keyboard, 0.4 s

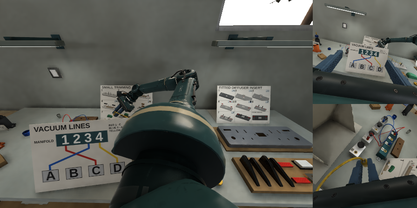R -256 395 528, -71 67 -23, -62 -43 66, 14. L -368 176 -134, -10 7 99, 99 3 10, 110. Base. Head -79 32. Camera 576, 0 52 85, 100 0 0

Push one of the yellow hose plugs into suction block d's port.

R> a57 f40 s41 k19 e19 l4 x14
